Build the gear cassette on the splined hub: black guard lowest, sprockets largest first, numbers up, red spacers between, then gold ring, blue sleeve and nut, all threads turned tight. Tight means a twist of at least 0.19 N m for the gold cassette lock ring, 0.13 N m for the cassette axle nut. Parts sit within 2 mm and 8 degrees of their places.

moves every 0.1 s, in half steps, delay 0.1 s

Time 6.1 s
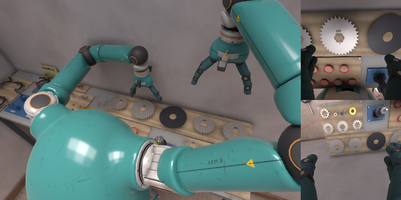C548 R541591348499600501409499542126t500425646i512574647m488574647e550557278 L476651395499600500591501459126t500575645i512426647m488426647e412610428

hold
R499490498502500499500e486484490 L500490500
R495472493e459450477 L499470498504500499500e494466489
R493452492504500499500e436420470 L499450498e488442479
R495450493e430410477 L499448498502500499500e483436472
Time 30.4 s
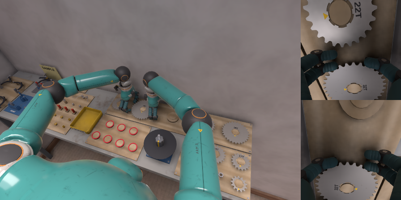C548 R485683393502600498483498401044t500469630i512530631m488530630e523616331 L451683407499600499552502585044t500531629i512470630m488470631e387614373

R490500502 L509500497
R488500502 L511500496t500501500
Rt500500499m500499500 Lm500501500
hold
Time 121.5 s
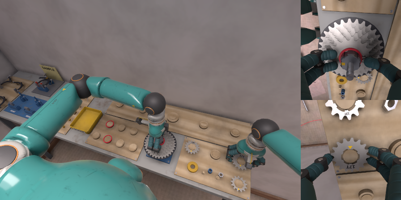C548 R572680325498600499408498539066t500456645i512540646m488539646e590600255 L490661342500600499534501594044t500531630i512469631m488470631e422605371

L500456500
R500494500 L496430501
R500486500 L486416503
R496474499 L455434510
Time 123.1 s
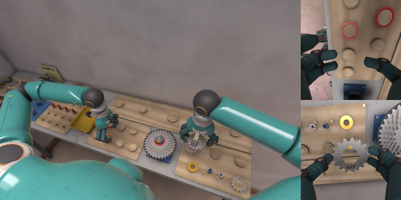C548 R525649334501600505407499536066t500457645i512540647m488539647e584597283 L434666356500600498535501594044t500531630i512469631m488470631e363605367

R401464519503496501500 L461524510
R399478520502498499500 L481512505503500501500
R401496519502498499500
R418522515 L500500500500500500500
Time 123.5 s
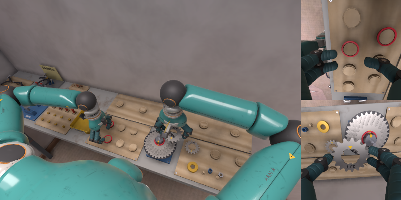C548 R503643339501600507406499534066t500457645i512540647m488539647e572596303 L427671358499600499535501594044t500531630i512469631m488470631e353605361

R440542511503500501500
R470544505503500501500
R492536501
R500528500
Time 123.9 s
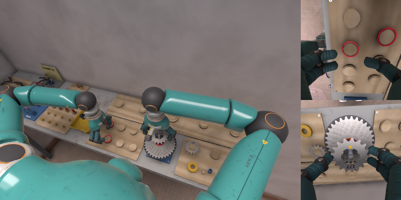C548 R492651341502600509406499534066t500457645i512540647m488539647e562600314 L427671358500600499535501594044t500531630i512469631m488470631e353605361

R502522499
R500512500
hold
hold
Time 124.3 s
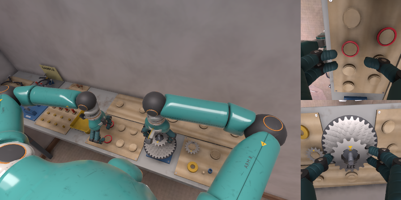C548 R492655341501600509406498534066t500457645i512540647m488539647e562603314 L427671358500600499535501594044t500531630i512469631m488470631e353605361

hold
R501502497502496499500 L500518500
R499506496502492499500 L500534500
R499508498502494499500 L500540500e504516501
R500508500 L500536500498500501500
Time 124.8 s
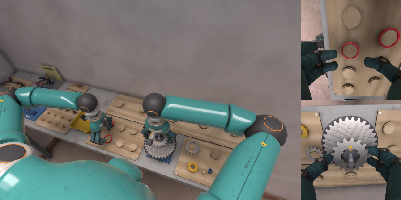C548 R492655341501600510405498531066t500457645i512540647m488539647e563603313 L427674358500600499535501594044t500531630i512469631m488470631e353607361

R501504502 L500530500
R501502504498500501500 L500526500
R501502504491500503500 L500516500
R501504504485500506500
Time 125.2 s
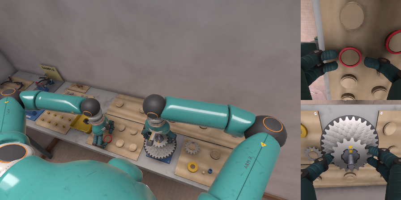C548 R492656341501600509405498530066t500457645i512540647m488539647e563604313 L427681358499600498535502594044t500531630i512469631m488470631e354610361

R501504502488500502500
R500504500
R500508500
R500510500
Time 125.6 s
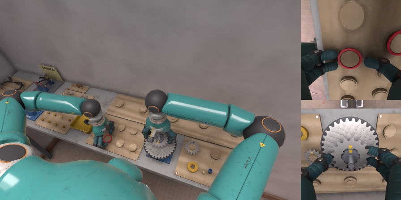C548 R492657341499600501405499530066t500457645i512540647m488539647e562605313 L427682358499600498535502594044t500531630i512469631m488470631e354611361

hold
hold
hold
Rt500503500i500497500m500498500 Lt500494500i500509500m500509500
Rt500501500i500500501m500500501 Lt500491500i500512500m500512500
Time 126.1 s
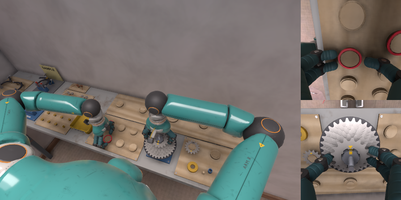C548 R492658341499600502405499530066t500457645i512540647m488539647e562606313 L427682358499600498535502594044t500531630i512470631m488470631e354611361

Rt500498500i500502500m500502500 Lt500493500i500511500m500507500
Rt500497500i500503500m500503500 L501500502t500500499i500501499m500501499
Rt500496500i500504500m500504500 Lt500498498i500502498m500502498
Rt500494500i500507500m500508500 Lm500503498
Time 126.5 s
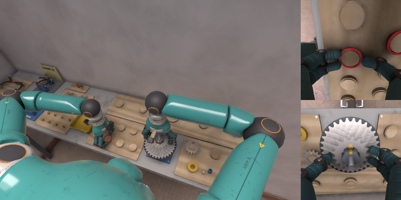C548 R492658341499600502405499530071t500454645i512542647m488542647e562606313 L427682358499600498535502594034t500527630i512475632m488475632e354611361

R500500500t500496500 Li500503498
hold
hold
Lm500503498
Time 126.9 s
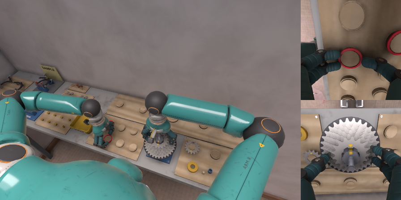C548 R492658341499600502405499530081t500450645i512548647m488549647e562606313 L427682358499600498535502594034t500527629i512475631m488475631e354611361

R500490500
R500470500
R506446500 L501498502
R517426500 L501492502
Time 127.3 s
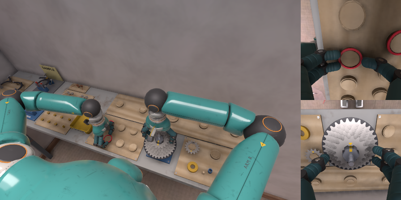C548 R492654341499600502405499530082t500450645i512549647m488549647e562604313 L427682358499600498535502594034t500527629i512475631m488475630e354611361

R543434501 L501482502
R573464503501502502500e550474450 L502474499t500497499
R593496504499504503500e561492433 L515464494t500496498i500504499m500504499
R598520505498504501500 L538450488
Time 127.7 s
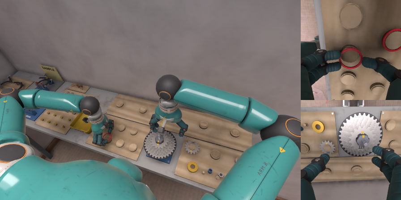C548 R504643341498600502405498531082t500450645i512549647m488549647e569596307 L427678358499600498535502594034t500527630i512476630m488476630e354609362

R587542504500504500500 L560442484
R574566505 L573444484
R556578503500502500500 L579444482
R541584502500504500500 L582444480
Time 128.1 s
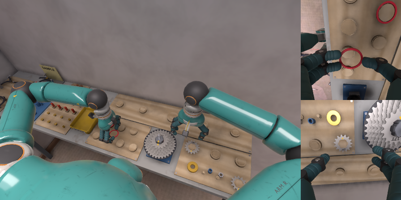C548 R522654342497600501406497533082t500450645i512549647m488549647e579600293 L441665355499600498535502594034t500528630i512476630m488476630e366607368

R524574502 L580444481
R509556501 L580444479
R501534502 L580446479e593466515
R500514500 L580446481
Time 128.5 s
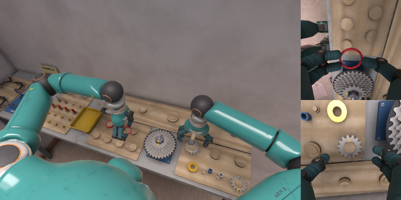C548 R526668342497600501406497535082t500450645i512549647m488549647e581608289 L459653350499600499535502594034t500528630i512476630m488476630e386603374

L582450480
R500498500 L586460479
L590478478
L594500478
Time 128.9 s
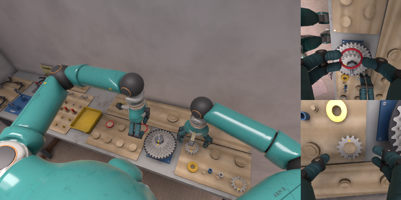C548 R526669342497600501406497535082t500450645i512549647m488549647e581609289 L478643346499600499535502594034t500528630i512476630m488476630e407596374

L575524483
L541546489
L514550497
L502538499t500495498i500503499m500503500
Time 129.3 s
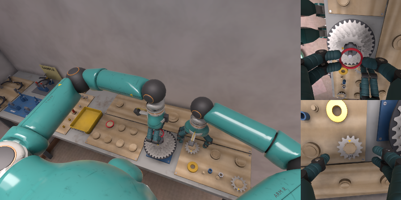C548 R526669342497600501406497535082t500450645i512549647m488549647e581609289 L491649342499600498535502594034t500528630i512476630m488476630e423598371

L498526501
L500520500
L500516500
hold
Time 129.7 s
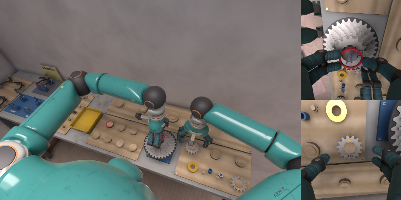C548 R526669342497600501406497535082t500450645i512549647m488549647e581609289 L491655342499600499535502594034t500527630i512476630m488476631e422602371

hold
L500500500
hold
R500510500t500503500 L500502500501500497500
R503524501499500498500t500507500i500498500m500497500 L497504497506500493500
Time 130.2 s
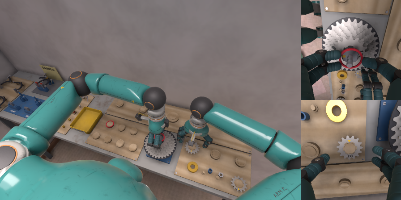C548 R526669342497600501406497535082t500450645i512549647m488549647e581609289 L491656342500600499535501594034t500527630i512476630m488476631e422602371

R503534503499498498500t500503500 L497506497508500493500
R501536504497498499500i500499500m500499500 L499506498
R501534502t500504500i500497500m500497500 L502506499
R500530500t500499500m500498499 L500506500
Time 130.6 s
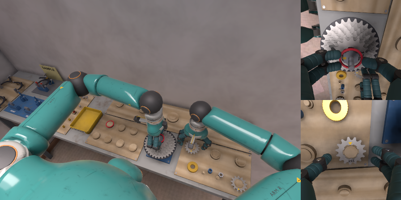C548 R526677342498600499406499534076t500454645i512547647m488547647e580612289 L491657342503600503535496594034t500527630i512476630m488476631e421603371

R502520499t500501500i500499500m500498500 L500506500
R500508500t500498500i500499500 L500508500
R500502500 L500508500
L500510500
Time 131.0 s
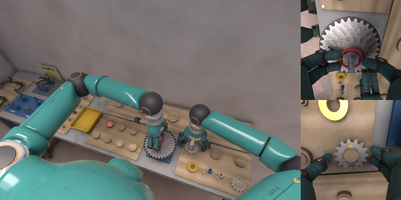C548 R526680342498600499406499534073t500455645i512545647m488545647e580615289 L491659342503600502535497594034t500527630i512476630m488476631e421603371

L500510500
L500508500
hold
hold
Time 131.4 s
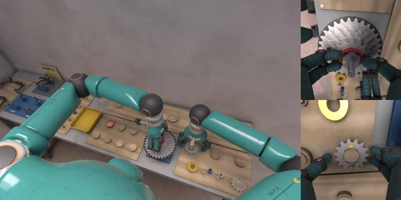C548 R526680342498600499406499534074t500454645i512545647m488545647e580615289 L491660342503600502535497594034t500527630i512476630m488476631e421605371

hold
Rt500508500i500492500m500492500 Lt500497499i500501500m500501500
R498500501t500512500i500489500m500488500 Lt500499500i500501500m500501500
Rt500512500i500488500m500488500 Lt500502500i500498500m500498500
Rt500502500i500498500m500498500 Lt500503500i500497500m500497500
Rt500505499i500497499m500498499 Lt500505500i500495500m500495500
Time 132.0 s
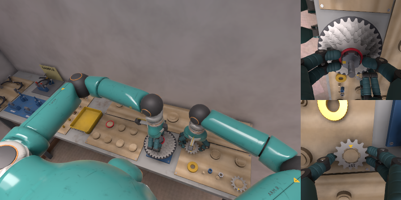C548 R526680342498600499406499534058t500462646i512537647m488536647e580615289 L491660342503600502535497594035t500528630i512476631m488476631e421605371

Li500495500m500495500
Rt500507499i500495499m500496499 Lt500502500
Rm500495499
L500488500
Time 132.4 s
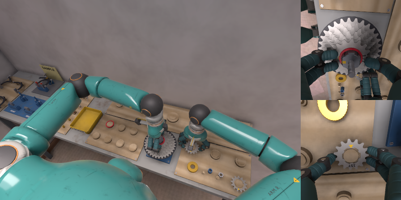C548 R526680342498600499406499534058t500462645i512538647m488537647e580615289 L491660342503600502535497594044t500532630i512470631m488471631e421605371

L500470500t500499500
R500496500 L498446501
R500490500 L494422502
R500486500 L475426513
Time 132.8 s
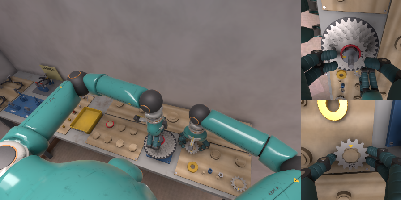C548 R526680342498600499406499534058t500462645i512538647m488536646e580615290 L490654342503600502535497594045t500532630i512470631m488470631e421601372

R500486500 L444452533498500501500
R500476500 L424482547
R498456501e503470501 L418506549499500503500
R496434499 L417526547
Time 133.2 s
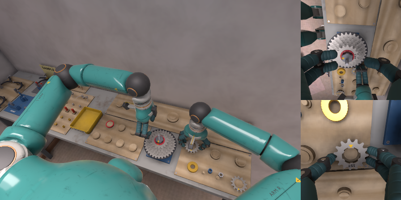C548 R526676342498600499406499534058t500462645i512538647m488536646e580613290 L480643348503600502535497594044t500531630i512470631m488470631e409595374

R489414498502498499500 L421538546499500503500
R473410497504500499500 L421544546
R454410498506500498500 L421544546
R435418496508500497500 L421546546499500503500
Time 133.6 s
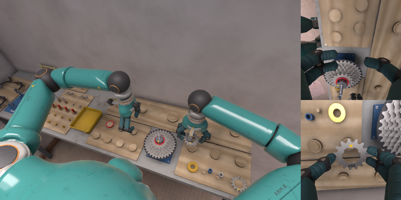C548 R523659342499600502406499534058t500462645i512538647m488536646e580604291 L462650359502600501535499594044t500531630i512470631m488470631e389599374

R423428494508500497500 L423546545
R412450494506500498500 L422544543
R402476493504500499500 L422544543
R411506494504500499500 L425544545499500503500
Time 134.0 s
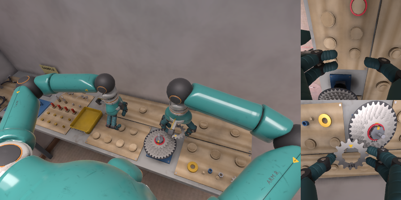C548 R507644342501600508406499534058t500462645i512538647m488536646e572597303 L445660368501600500535500594044t500531630i512470631m488470631e370603370

R433534497 L427542544
R461546499 L440534535
R485540499 L458524524
R497530499 L474514516
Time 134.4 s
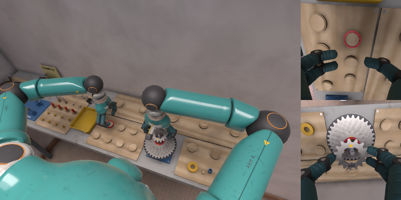C548 R492649341503600509406499534058t500462645i512538647m488536646e562600314 L429669377500600499535501594044t500531630i512470631m488470631e356605364

R502524499
R502518499
L500500500
hold
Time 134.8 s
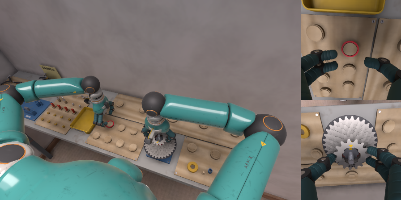C548 R492654341502600510406499534058t500462645i512538647m488536646e562603313 L426671380500600499535501594044t500531630i512470631m488470631e354605362

hold
hold
R500504500500498500500 L502518499
R500506500500496500500 L502534499498500501500
R500508500 L499540498
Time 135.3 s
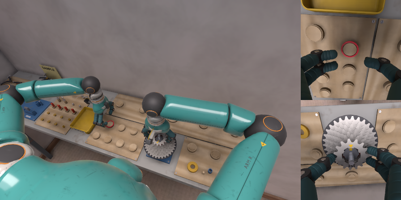C548 R492655341502600510406499533058t500462645i512538647m488536646e562603313 L426672380500600499535501594044t500531630i512470631m488470631e354605362

R500506500 L500536500
R501504502 L500532500
R501502504498500501500 L500526500
R502502506489500504500 L500514500
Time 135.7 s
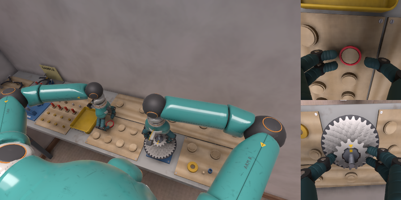C548 R492656341502600509405499532058t500462645i512538647m488536646e562604313 L426680379499600498535502594044t500531630i512470631m488470631e355610362

R501502504479500508500
R501504502485500506500
R500504500
hold
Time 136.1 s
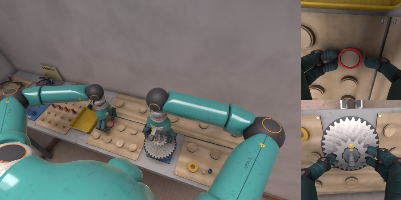C548 R492657341498600499405499532057t500462645i512538647m488536646e562605313 L426682379499600498535502594044t500531630i512470631m488470631e355611362

hold
R500502500t500505499i500496499m500498500 Lt500495500i500504500m500505500
Rt500502500i500499500m500499500 Lt500488500i500512500m500512500
Rt500499500i500501500m500501500 Lt500497499i500501499m500502499
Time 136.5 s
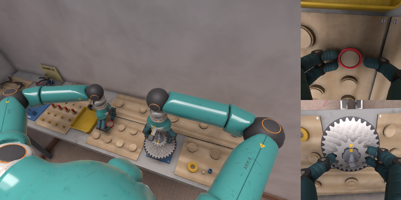C548 R492657341498600499405499532058t500462645i512538647m488536646e562606313 L426682379499600499535502594039t500529630i512472631m488472631e355611362

Rt500498500i500502500m500502500 Lt500502500i500501500m500501500
Rt500497500i500503500m500503500 Lt500500498i500502498m500502498
Rt500496500i500505500m500504500 L501500502t500498499i500504499m500504499
Rt500494500i500505500m500507500
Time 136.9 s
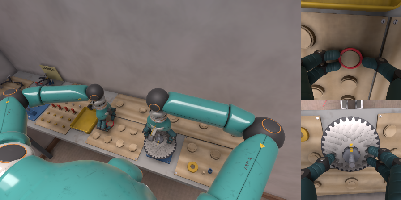C548 R492657341498600499405499532063t500460645i512540647m488539646e562606313 L426682379499600498535502594035t500527629i512475630m488475631e355611362

Rt500495500i500504500
hold
hold
R500496500 Lt500497499m500504498
R500478500 Li500504499m500505498
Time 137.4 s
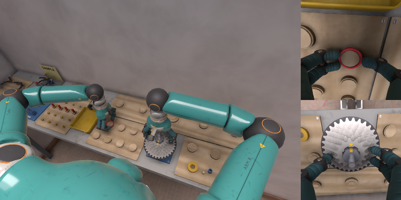C548 R492657341498600499405499532073t500454646i512545647m488545646e562606313 L426682379499600498535502594035t500527629i512475630m488475631e355611362

R502458499e501468502
R514440493 L501494502
R532432482 L501486502
R558454466 L502474499
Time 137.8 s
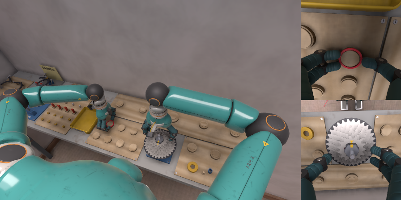C548 R493649341498600499405499532073t500454646i512545647m488545646e563600313 L426682379499600498535502594035t500527629i512475631m488475631e355610362

R582484455500502500500 L508466493
R589508452 L532454482e523480515
R587520453 L557446469e542482527
R586532456500502500500 L570446459e559490532
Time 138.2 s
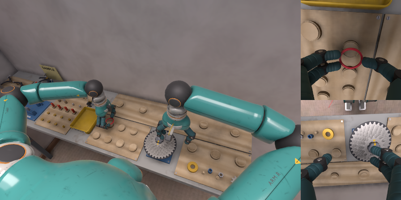C548 R509643332498600500406498533073t500454645i512545647m488545646e576597298 L429674378500600499535501594035t500527629i512475631m488475631e357607364

R585538458502502499500 L577448455e569492532
R583538459 L582446455
R583540459 L581450453498500501500
R585542458 L581450453
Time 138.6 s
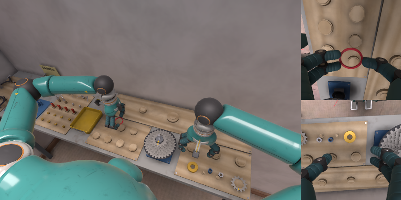C548 R528651322497600500406498534073t500454646i512545647m488545646e587597274 L445662368499600499535501594035t500527629i512475631m488476631e371605370

R585542458502502499500 L579448454
R585540458 L579448454
R583538459 L579448454
R582538462501500497500 L583454454
